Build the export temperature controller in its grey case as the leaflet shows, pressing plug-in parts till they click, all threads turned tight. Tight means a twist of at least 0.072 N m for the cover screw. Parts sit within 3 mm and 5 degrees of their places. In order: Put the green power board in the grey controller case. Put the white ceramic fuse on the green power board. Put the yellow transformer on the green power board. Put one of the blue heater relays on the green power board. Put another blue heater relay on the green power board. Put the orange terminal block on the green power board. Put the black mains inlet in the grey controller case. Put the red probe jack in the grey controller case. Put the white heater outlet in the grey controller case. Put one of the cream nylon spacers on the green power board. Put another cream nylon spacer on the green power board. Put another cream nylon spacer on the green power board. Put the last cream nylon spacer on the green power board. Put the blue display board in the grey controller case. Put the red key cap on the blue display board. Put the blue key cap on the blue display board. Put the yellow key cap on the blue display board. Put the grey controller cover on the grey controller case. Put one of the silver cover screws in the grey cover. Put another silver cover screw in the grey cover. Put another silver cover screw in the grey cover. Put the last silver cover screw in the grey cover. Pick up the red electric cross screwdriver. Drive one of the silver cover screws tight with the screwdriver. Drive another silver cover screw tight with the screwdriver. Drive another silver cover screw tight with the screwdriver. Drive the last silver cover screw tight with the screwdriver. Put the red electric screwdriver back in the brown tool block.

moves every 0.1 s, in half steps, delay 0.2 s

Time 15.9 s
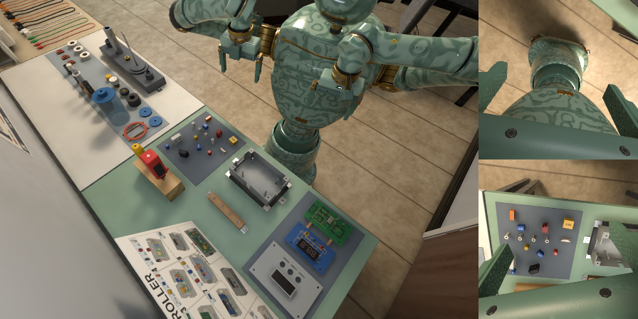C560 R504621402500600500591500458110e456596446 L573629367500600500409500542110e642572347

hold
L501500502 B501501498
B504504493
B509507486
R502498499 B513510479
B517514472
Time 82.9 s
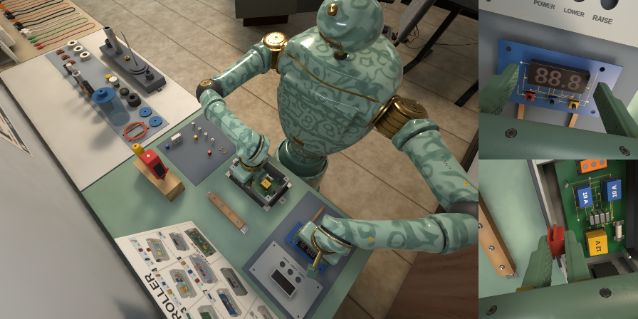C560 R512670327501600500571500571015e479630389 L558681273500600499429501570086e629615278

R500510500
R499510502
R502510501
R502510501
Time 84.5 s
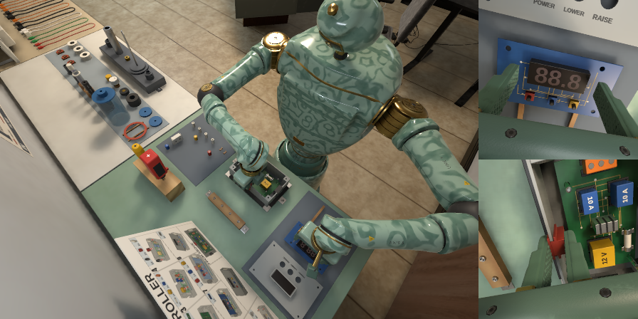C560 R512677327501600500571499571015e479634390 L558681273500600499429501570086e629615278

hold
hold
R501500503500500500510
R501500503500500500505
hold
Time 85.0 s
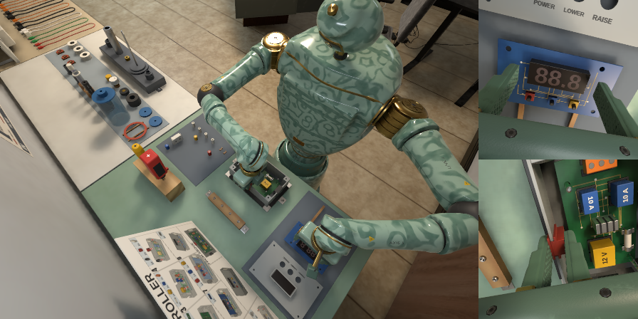C560 R512677327501600500571499571015e479634390 L558681273500600499429501570086e629615278

hold
R500488500
R500462500
R493438507500494500500
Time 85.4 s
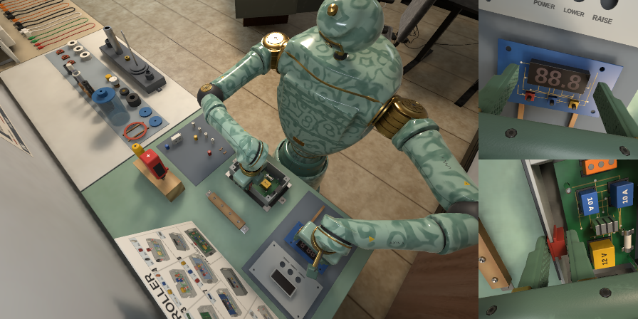C560 R512677327501600500571499571020e479634390 L558681273500600499429501570086e629615278

R468434526500480500500
R440446546500464500500
R417472562500452500500
R407494570500446500512
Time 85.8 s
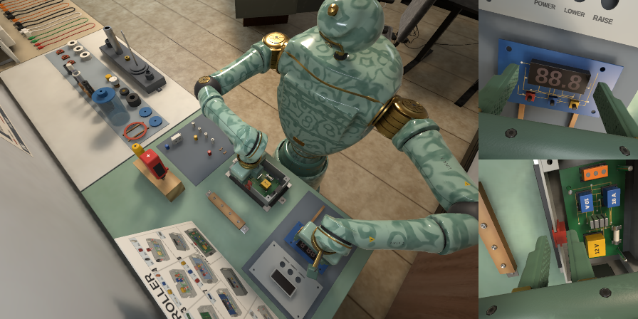C560 R510668328501600500568500574020e476626392 L558681273500600499429501570086e629615278

R403504572500444500500
R402504574500444500500
R402504574500444500500
R402504574500444500500
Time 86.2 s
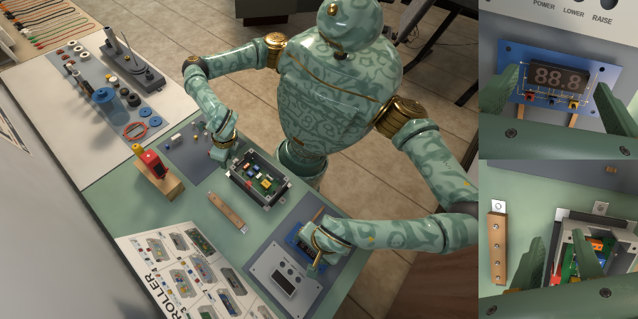C560 R489663344500600499531500595032e465621411 L558681273500600499429501570086e629615278

R405502573502444501500
R402502574502442501500
R403502572500444500500
R406506572500444500500
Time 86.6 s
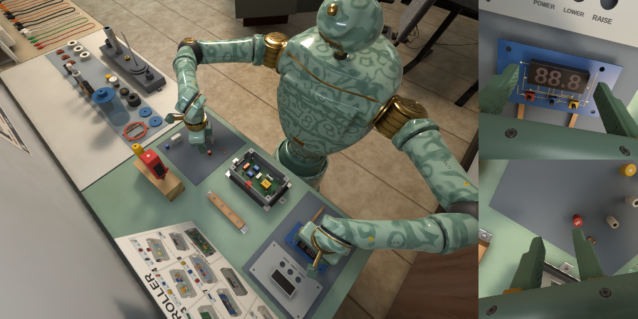C560 R470664359501600499493501600032e460618432 L558681273500600499429501570086e629615278

R407514570501446503500
R420524562501452503500
R449546540500468500500
R474558521500484500500
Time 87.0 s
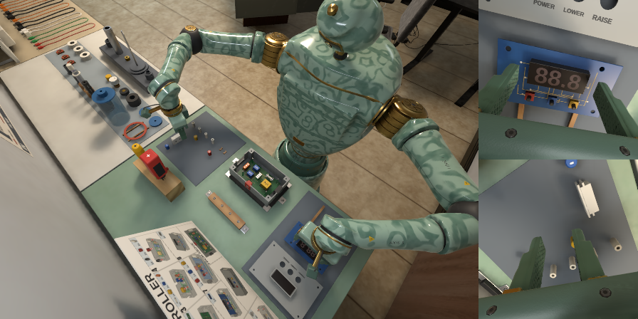C560 R446666377501600499447501585032e460617447 L558681273500600499429501570086e629615278

R490542508501494503500
R499520502
hold
hold
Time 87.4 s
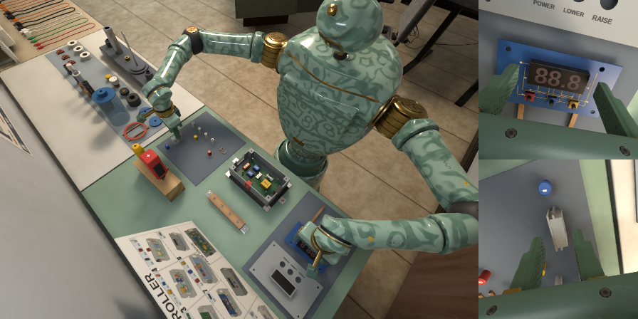C560 R439676383501600500434501576032e460621451 L558681273500600499429501570086e629615278

R499518497
R499536497
R500528500
R499510502
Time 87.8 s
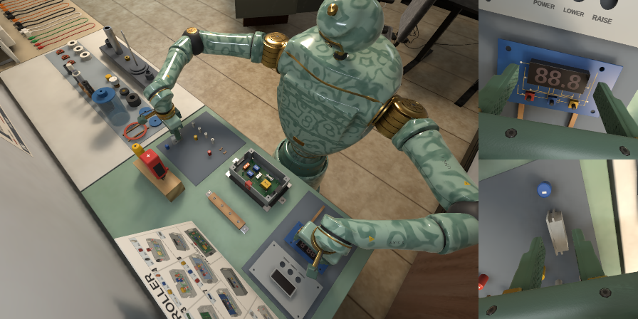C560 R439679382500600500435501576032e460622451 L558681273500600499429501570086e629615278

R502502501
R502500501
hold
R502498501500500500468
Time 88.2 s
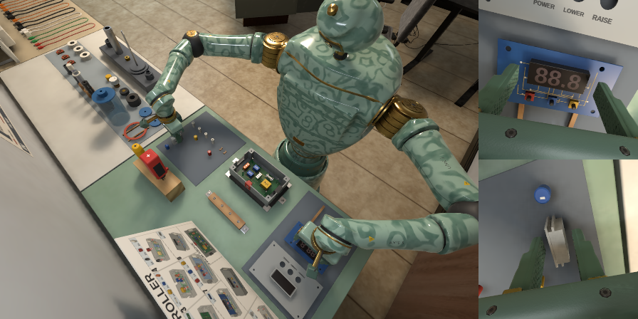C560 R439683382500600500435501576032e460624451 L558681273500600499429501570086e629615278

R502498501
hold
hold
hold
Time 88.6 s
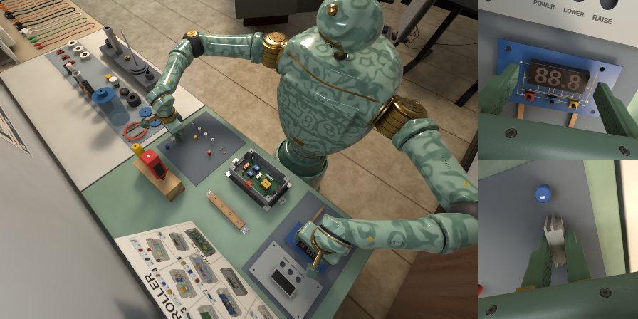C560 R439683382500600500435501576015e460624451 L558681273500600499429501570086e629615278

hold
R500456500
R503416499499496502500
R523404491500472500500
R543416483501444498500
R556448475500424500500
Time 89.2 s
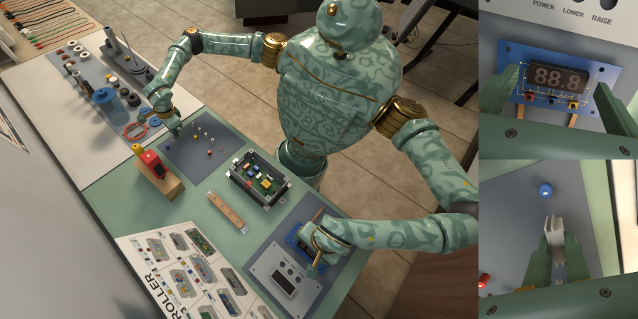C560 R439674382500600499434501575015e460620452 L558681273500600499429501570086e629615278

R564480473500414500500
R567496473500410500500
R568498471498410499500
R568498471499410497500
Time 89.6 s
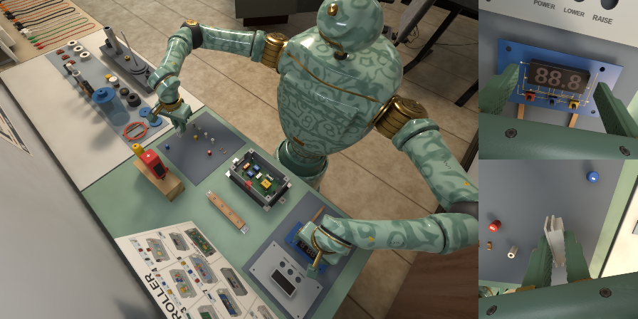C560 R450662377500600499405500530015e460613449 L558681273500600499429501570086e629615278

R567498473501410498500
R567500473500408500500
R567500473498410499500
R567498473498410499500
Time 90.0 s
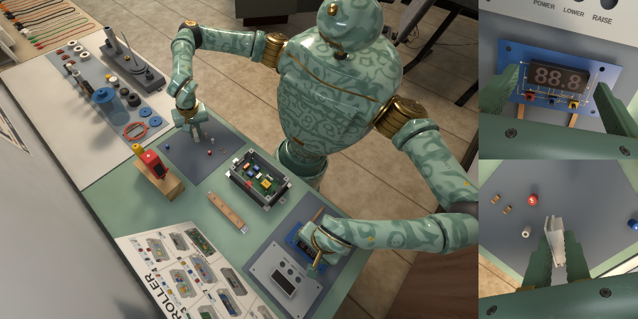C560 R465662371500600500408500461015e460611443 L558681273500600499429501570086e629615278

R567498473500410500500
R565500471500410500500
R567498473500410500500
R567498473498410499500
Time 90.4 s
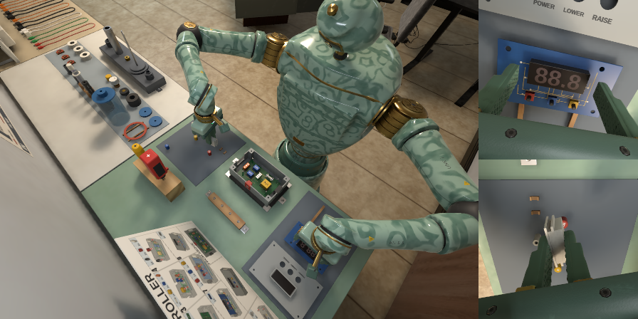C560 R480662364500600500455500411015e461608434 L558681273500600499429501570086e629615278

R566498474499410497500
R564500473500410500500
R561502474500416500500
R549516480500434500500
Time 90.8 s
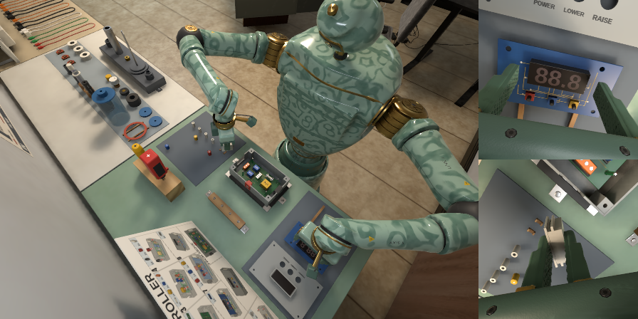C560 R494662358500600500524500403015e463605423 L558681273500600499429501570086e629615278

R532530488498456499500
R516524494498476499500
R506508499
R502502501500500500500
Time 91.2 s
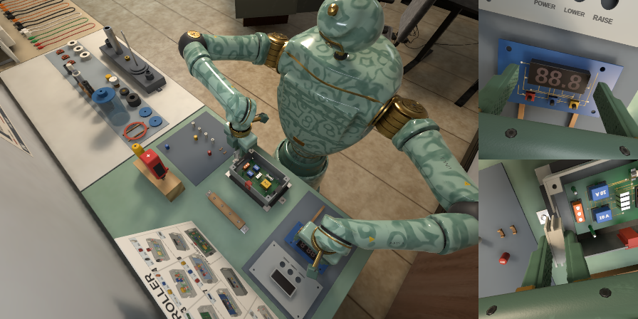C560 R504665353500600500566500425015e466605414 L558681273500600499429501570086e629615278

hold
hold
hold
hold
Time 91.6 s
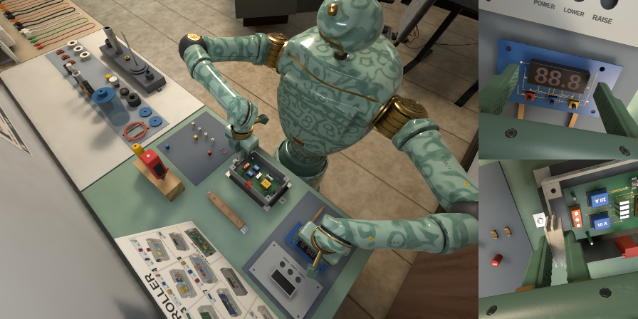C560 R505667353500600500571500429015e466605413 L558681273500600499429501570086e629615278

R500502500
R501506498
R502508501
R502508501
R502510501
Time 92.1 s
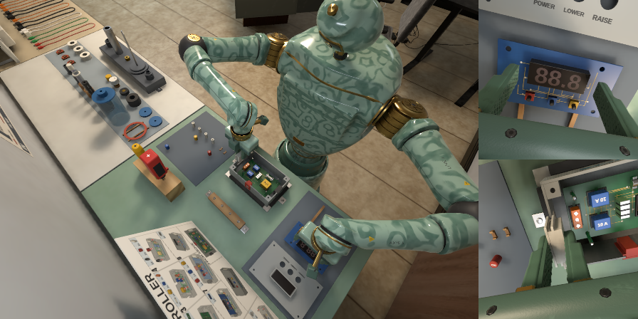C560 R505668353500600500571500429015e466606413 L558681273500600499429501570086e629615278

R500510500
R500510500
R502510501
R501510503499498502500
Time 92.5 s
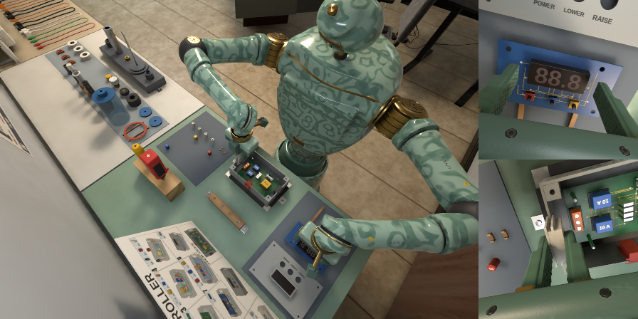C560 R505671353500600500571500429015e466607413 L558681273500600499429501570086e629615278

R499510502
R500510500500500500500
R502510501
R502510501
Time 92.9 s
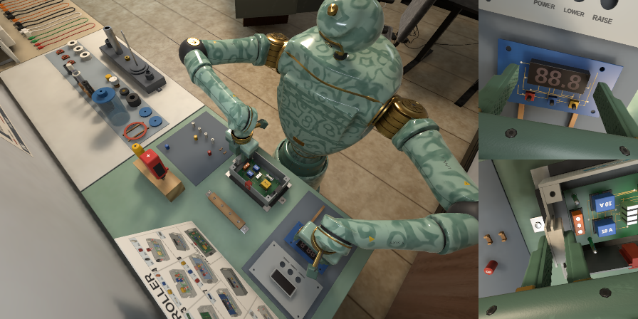C560 R505673353500600499571500430015e466608412 L558681273500600499429501570086e629615278

R500510500
R500510500
R502510501
R502510501
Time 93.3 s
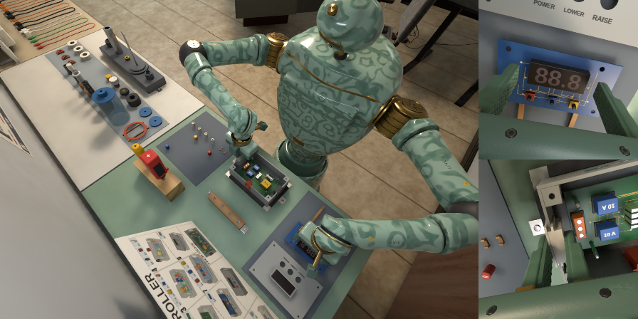C560 R505676353500600500571500430015e466610412 L558681273500600499429501570086e629615278

R499510502
R499510502
R499514502
R500500500
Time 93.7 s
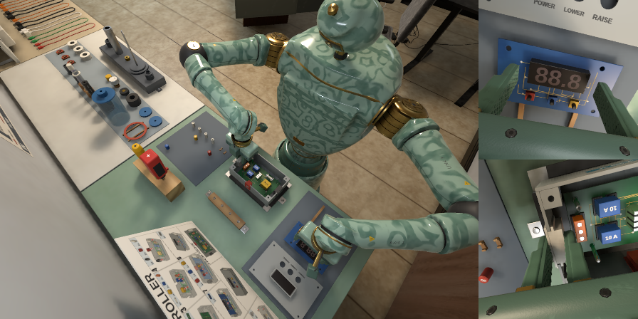C560 R505677353500600499571500430015e466611412 L558681273500600499429501570086e629615278

hold
hold
hold
hold
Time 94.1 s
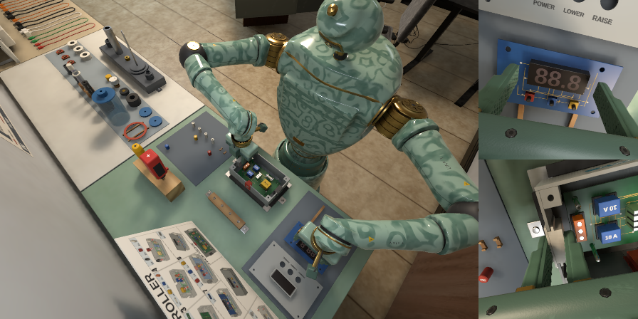C560 R505677352500600500571500430015e466611412 L558681273500600499429501570086e629615278

hold
R499500502500500500510
R499500502500500500505
hold
hold
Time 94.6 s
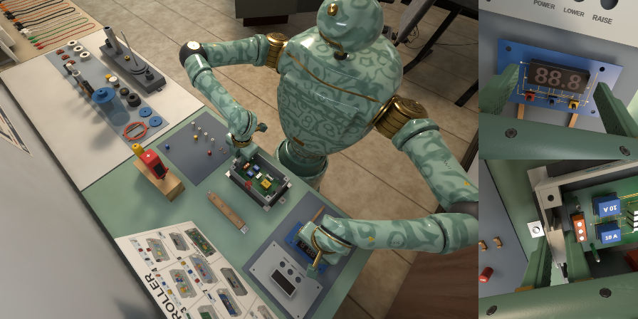C560 R505677352500600500571500430025e466611412 L558681273500600499429501570086e629615278

R502498501
R502478501
R501448503
R481436518500510500500
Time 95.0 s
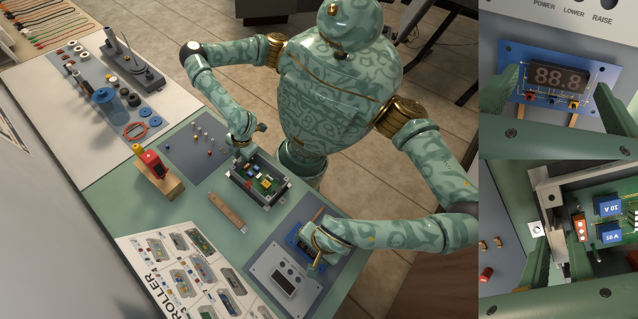C560 R505677353500600500571500430020e466611412 L558681273500600499429501570086e629615278

R454440544500524500500
R429462566500536500500
R414490577500542500508
R408510583503546499500
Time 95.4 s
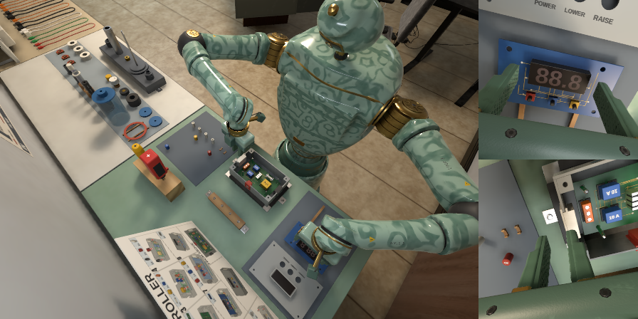C560 R500665357500600499565500424020e465604420 L558681273500600499429501570086e629615278

R411520582503546499500
R430540564502534501500
R456562540502522501500
R479564520502512501500
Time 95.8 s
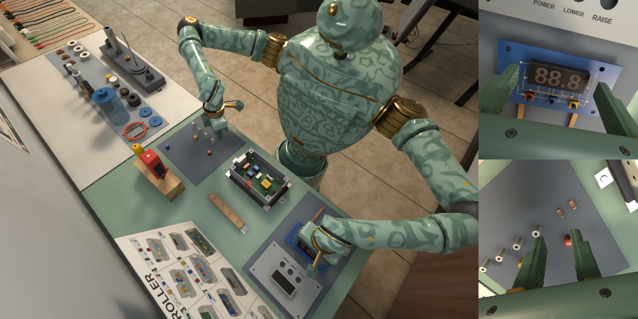C560 R481666375500600499536499407028e461607444 L558681273500600499429501570086e629615278

R494546506
R501524503
R502508501
hold
